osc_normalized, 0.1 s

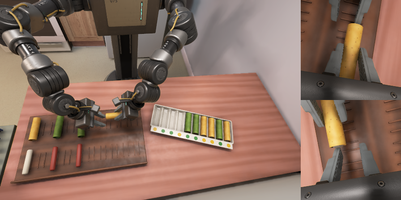R 662 -185 83, 3 50 -87, 100 -7 0, 31. L 648 -117 91, -4 -57 -82, -100 7 0, 27. Base. Camera 932 -93 725, -46 19 -87, 21 97 10

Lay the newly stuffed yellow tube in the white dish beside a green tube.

[-0.003, -0.044, 0.000, 0.000, 0.000, 0.000, 0.44, 0.002, 0.042, 0.000, 0.000, 0.000, 0.000, 0.56, 0.000, 0.000, 0.000]
